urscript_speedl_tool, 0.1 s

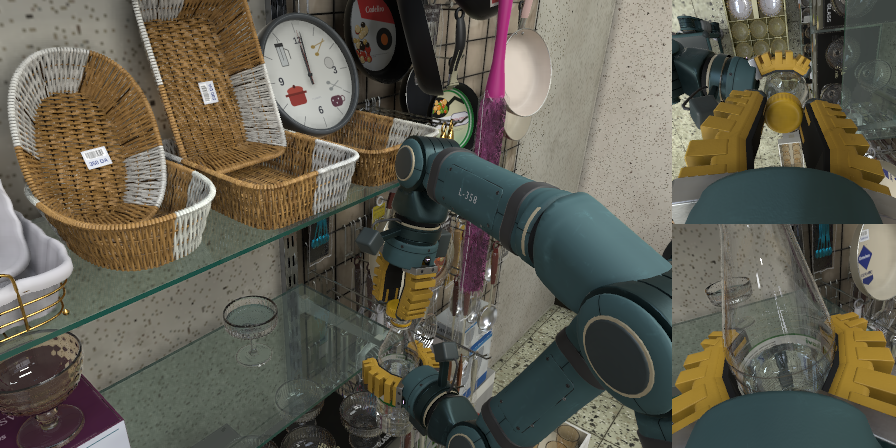R 81 536 642, -49 0 87, 87 0 49, 54. L 83 408 611, -17 98 -10, -53 0 85, 26. Camera 661, 0 43 90, 100 1 0

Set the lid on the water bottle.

speedl(in_tool([-0.016, -0.022, -0.018, 0.18, -0.02, -0.02]), a=5) # right
rq_move(134) # right
speedl(in_tool([-0.019, -0.002, 0.008, 0.03, 0.00, -0.15]), a=5) # left
rq_move(194) # left
